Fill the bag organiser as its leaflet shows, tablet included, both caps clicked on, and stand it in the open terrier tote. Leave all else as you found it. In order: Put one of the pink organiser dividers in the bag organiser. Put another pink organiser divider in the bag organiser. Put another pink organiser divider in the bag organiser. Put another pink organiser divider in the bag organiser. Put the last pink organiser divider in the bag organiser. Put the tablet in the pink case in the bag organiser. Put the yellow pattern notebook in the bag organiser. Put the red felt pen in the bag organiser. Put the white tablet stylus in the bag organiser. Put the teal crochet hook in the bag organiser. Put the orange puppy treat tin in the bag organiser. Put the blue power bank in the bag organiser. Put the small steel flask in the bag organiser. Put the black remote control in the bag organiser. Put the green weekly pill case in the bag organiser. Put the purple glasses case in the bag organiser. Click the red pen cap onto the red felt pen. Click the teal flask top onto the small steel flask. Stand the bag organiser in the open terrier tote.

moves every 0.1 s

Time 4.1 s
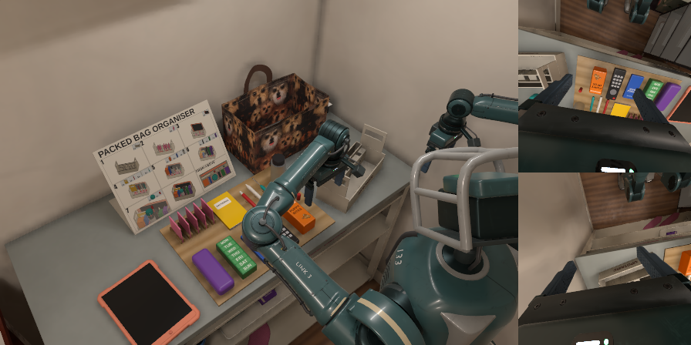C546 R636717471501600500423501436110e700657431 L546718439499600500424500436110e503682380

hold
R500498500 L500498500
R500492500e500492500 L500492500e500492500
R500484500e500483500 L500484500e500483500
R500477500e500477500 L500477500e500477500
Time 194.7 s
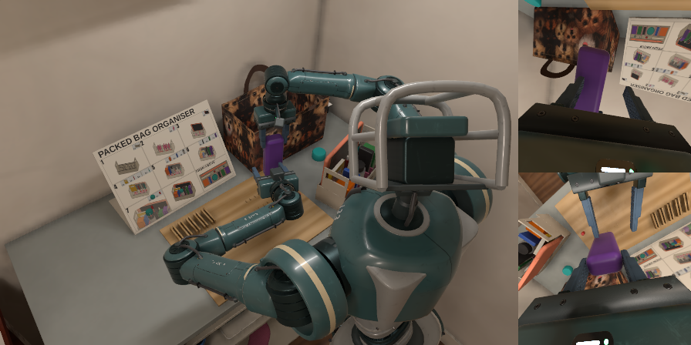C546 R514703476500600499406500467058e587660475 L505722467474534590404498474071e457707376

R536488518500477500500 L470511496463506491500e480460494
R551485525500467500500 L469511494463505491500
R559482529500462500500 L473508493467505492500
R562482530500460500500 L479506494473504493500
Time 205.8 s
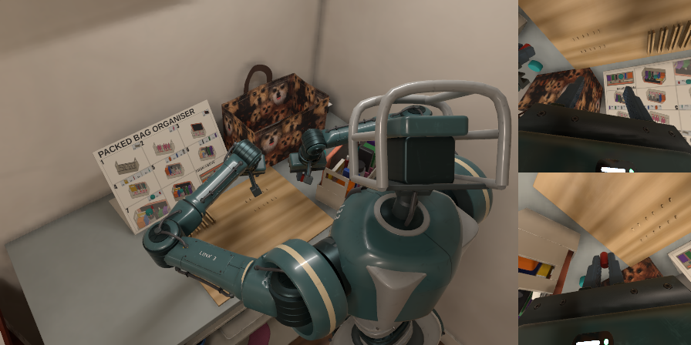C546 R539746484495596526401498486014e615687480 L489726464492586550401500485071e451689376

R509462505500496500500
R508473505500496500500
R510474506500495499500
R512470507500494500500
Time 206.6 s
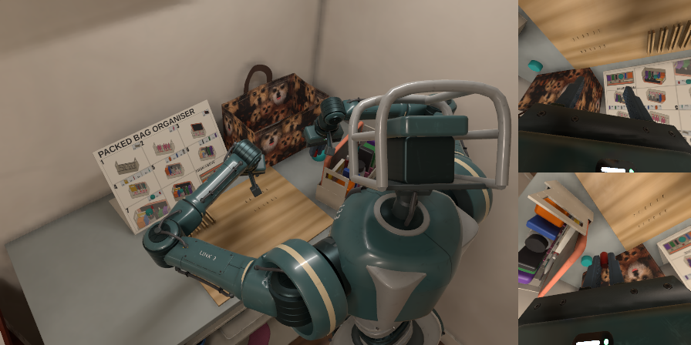C546 R548724488490596525405498470014e627677479 L489726464492586550401500485071e451689376

R520490511501490500500
R526494515501486500500
R538497521500480500500e546496485
R549500526501475500500
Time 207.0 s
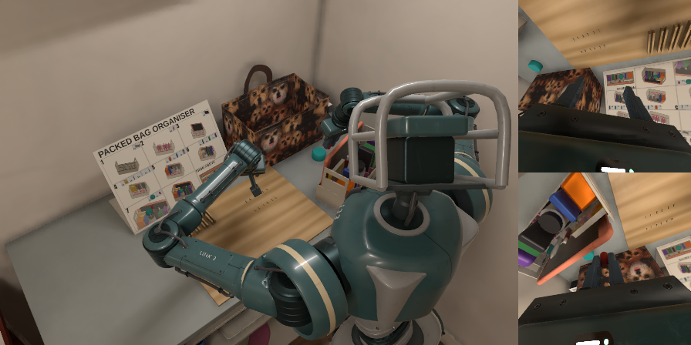C546 R561722496484596522414498448014e641675475 L489726464492586550401500485071e451689376

R553501527501473501500
R549503525501475501500
R535505519501482500500
R522510511501488499500
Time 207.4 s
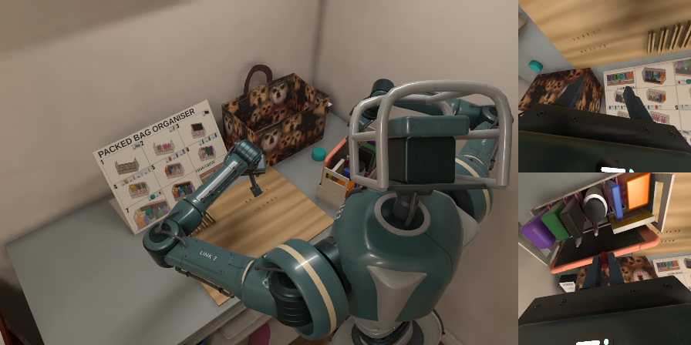C546 R579723504476596518434498425014e659676465 L489726464492586550401500485071e451689376

R511521505501493499500
R505532502
R502535501500499500500
R501530500
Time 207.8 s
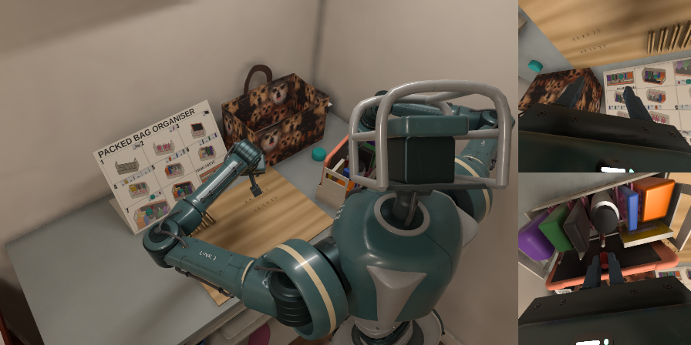C546 R581735506476596517438498422014e661678463 L489726464492586550401500485071e451689376

R500517500
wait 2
R500500499
R500501500
R499505501500500499500
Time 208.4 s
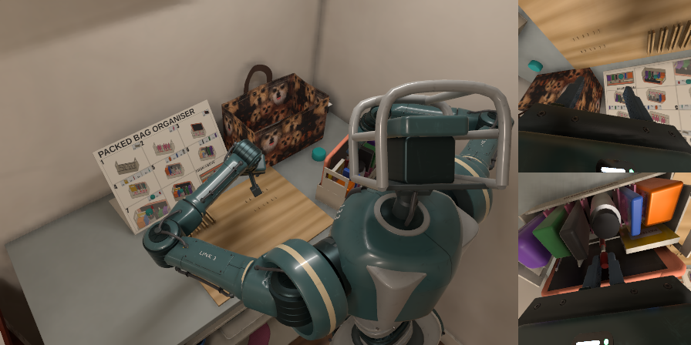C546 R581738505476596517438498422014e661679463 L489726464492586550401500485071e451689376

R497510502501501498500
R497512502
R499510501
R500506500
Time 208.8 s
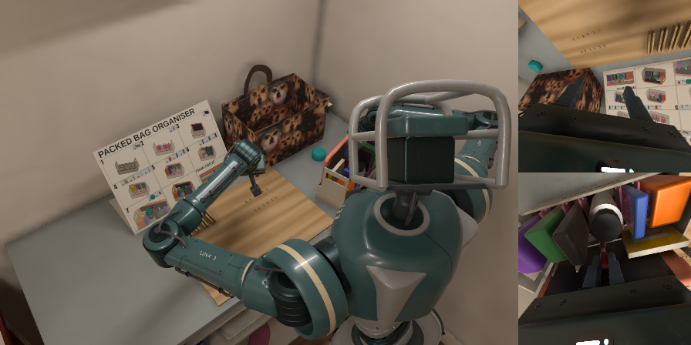C546 R580743506478596518437500422014e659680465 L489726464492586550401500485071e451689376

hold
hold
R501502500
R501501500
R501498500
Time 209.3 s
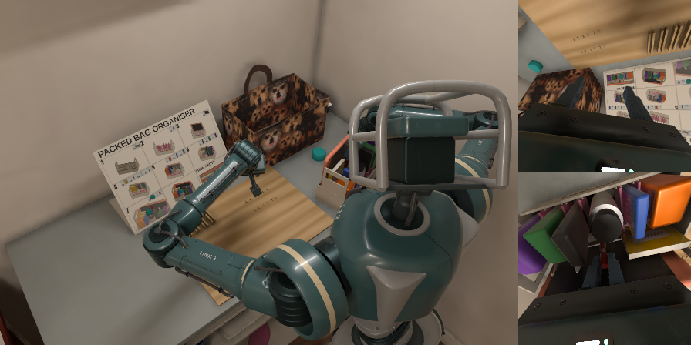C546 R580743506478596518437500422014e659680465 L489726464492586550401500485071e451689376

R501494500499500499500
R501490500
R501490500
R501494500
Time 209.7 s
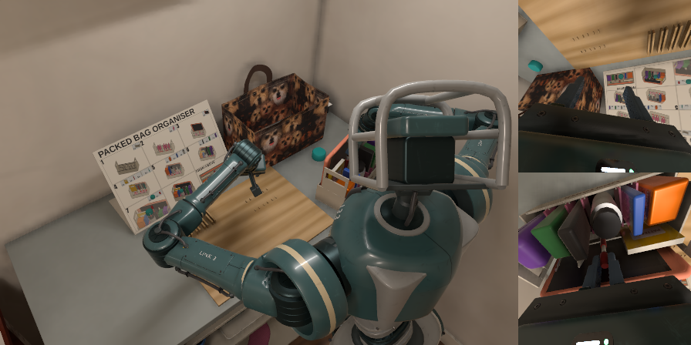C546 R581739506479596518437500422014e659679464 L489726464492586550401500485071e451689376

R500498500499500499500
hold
R500500500500500500500
hold
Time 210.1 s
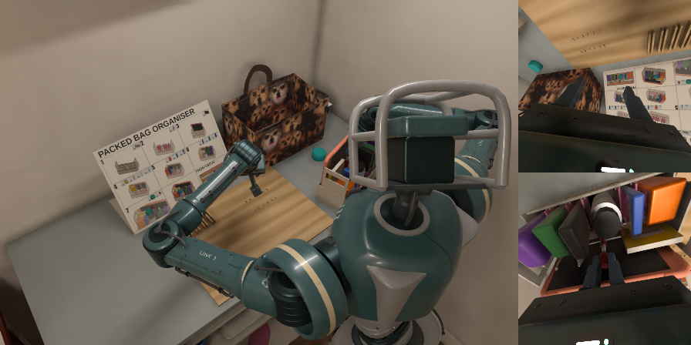C546 R581739506479596517437500422014e659679465 L489726464492586550401500485071e451689376

hold
R499505500
R499509500
R499511500e499500501
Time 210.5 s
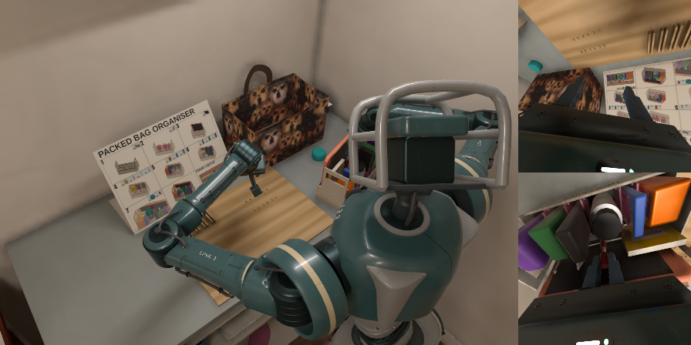C546 R581741506479596517437500422014e659680465 L489726464492586550401500485071e451689376

R500509500e499498501
hold
R500502500
R500502500500500500500
hold
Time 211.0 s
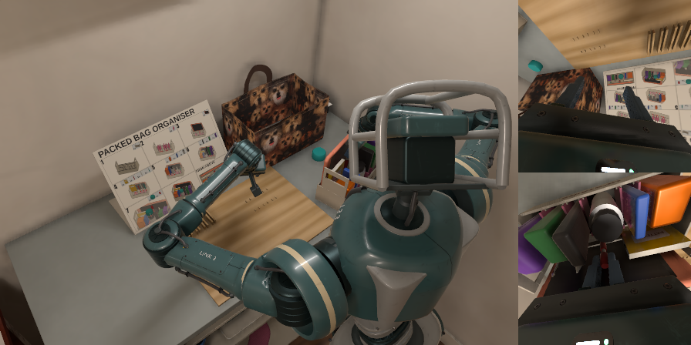C546 R580743506478596518437500422014e659679465 L489726464492586550401500485071e451689376

hold
R501498500
R501494500
R500490500
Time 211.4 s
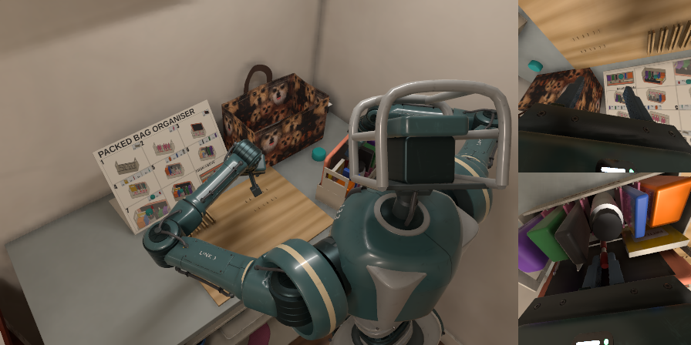C546 R581741506479596517437500422014e659679465 L489726464492586550401500485071e451689376

R500490499
R501494499
hold
hold
hold
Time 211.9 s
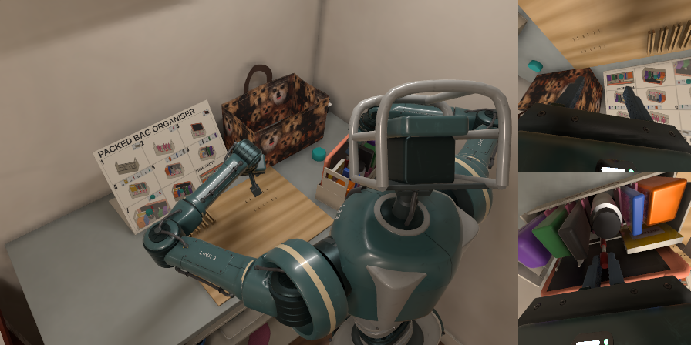C546 R581739506479596517437500422014e659679465 L489726464492586550401500485071e451689376

R498504501
R497508502
R497510502
R499509501
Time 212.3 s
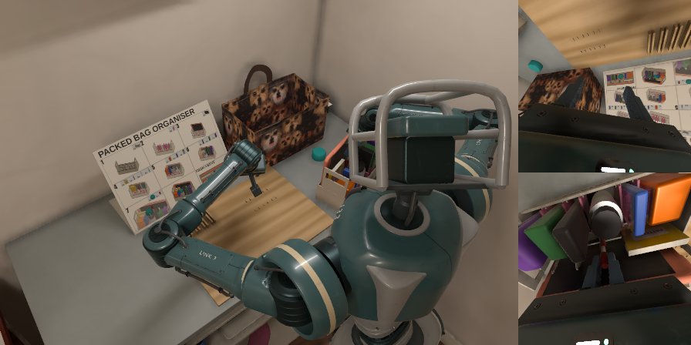C546 R580742507479596517437500422014e658679465 L489726464492586550401500485071e451689376

R500506500
hold
hold
hold
R500505500
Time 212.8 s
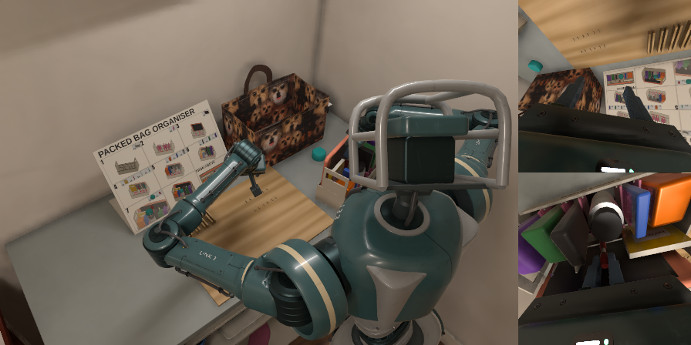C546 R580743507479596517437500422014e658680465 L489726464492586550401500485071e451689376

R500510499500500501500
R500512499
R500510500
R500508500
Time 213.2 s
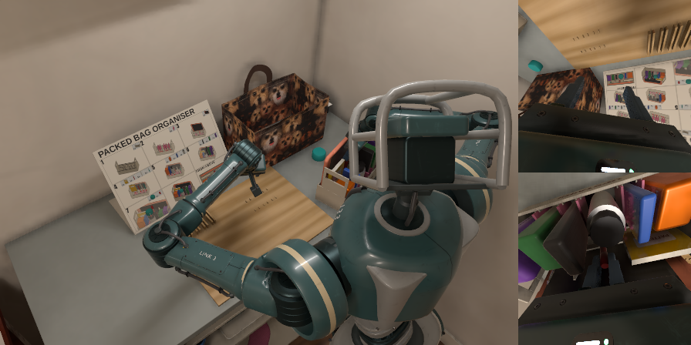C546 R580747507478596518437500422014e658681465 L489726464492586550401500485071e451689376

R501510500
hold
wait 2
R501505499
R501501500
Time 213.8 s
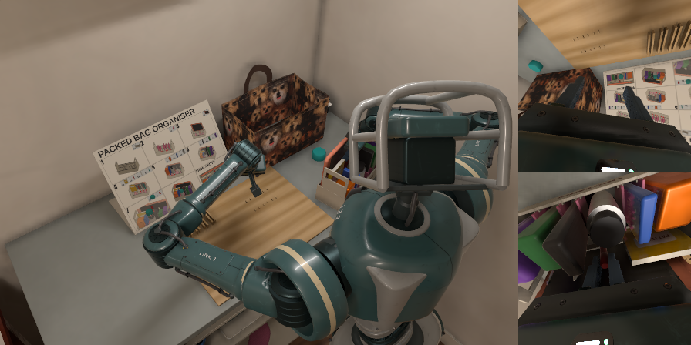C546 R580747507478596518437500422014e658681465 L489726464492586550401500485071e451689376

R500497500
R500494500
R500494500
R500497500
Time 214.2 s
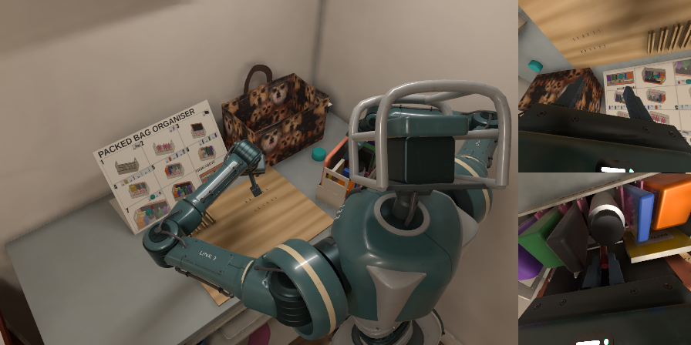C546 R580745507478596517437500422014e658680465 L489726464492586550401500485071e451689376

hold
hold
R500502500
R500505500
hold
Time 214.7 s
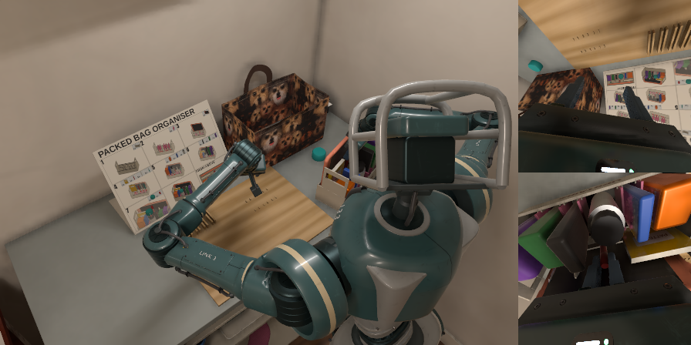C546 R580746507478596517437500422014e658681465 L489726464492586550401500485071e451689376

hold
hold
R500501500500500500510
hold
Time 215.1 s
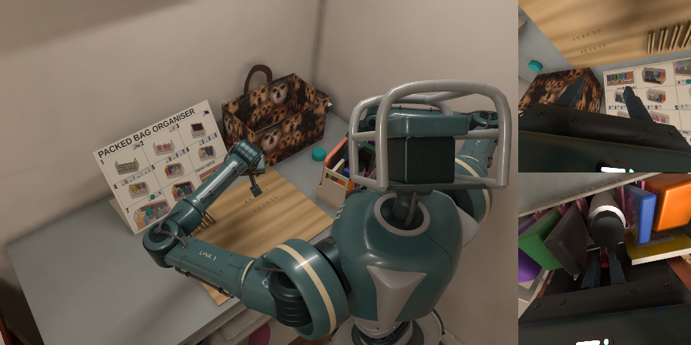C546 R580746507478596517437500422021e658681465 L489726464492586550401500485071e451689376

R500500500
hold
hold
hold
R500498500
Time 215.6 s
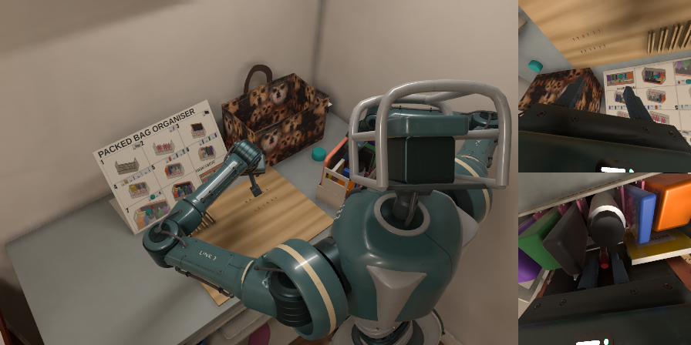C546 R580746507478596517437500422024e658681465 L489726464492586550401500485071e451689376

R500486500
R501472499
R501458500
R500452501500501500500
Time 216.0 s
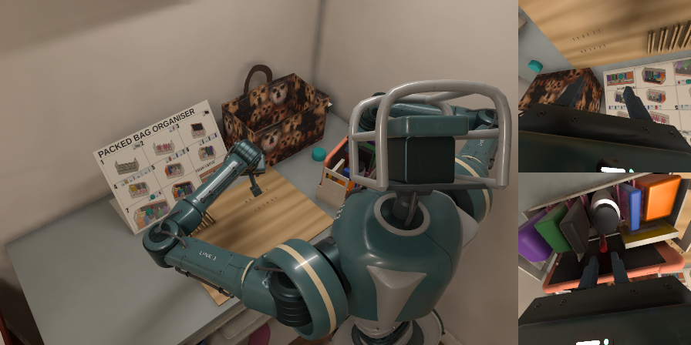C546 R580733506478596518437500422024e659679465 L489726464492586550401500485071e451689376

R496462503501504500500
R491478506501508500500
R484490510501512500500e484496512
R480496514501516501500
